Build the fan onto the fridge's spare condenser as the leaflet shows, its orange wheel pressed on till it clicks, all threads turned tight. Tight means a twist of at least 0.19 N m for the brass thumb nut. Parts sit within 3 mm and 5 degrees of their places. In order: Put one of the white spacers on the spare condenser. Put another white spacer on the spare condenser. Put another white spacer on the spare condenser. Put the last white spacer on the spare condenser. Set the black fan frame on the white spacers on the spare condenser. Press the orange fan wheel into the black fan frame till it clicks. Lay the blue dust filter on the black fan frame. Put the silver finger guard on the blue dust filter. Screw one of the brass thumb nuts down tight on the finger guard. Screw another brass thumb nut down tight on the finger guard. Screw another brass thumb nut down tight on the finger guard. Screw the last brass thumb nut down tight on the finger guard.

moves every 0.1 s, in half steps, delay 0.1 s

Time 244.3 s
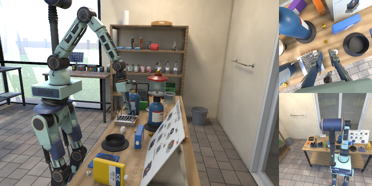C515 R482603536521598493468500405026e418463556

R464516398502524506500
R464516398502524506500
R466514402502524504500
R464514398502524506500
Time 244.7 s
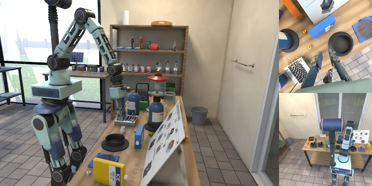C515 R474606513515598492451501413026e418466545

R464514400502522506500
R464514400502524504500
R464516400502524504500
R464514400504524504500
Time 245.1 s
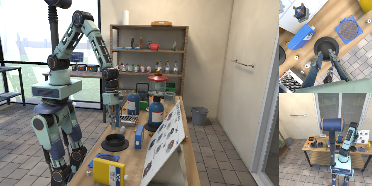C515 R466609491510599492436500423026e417472534

R466514400504524504500
R464514400502524504500
R464514402502524504500
R464514398504524504500
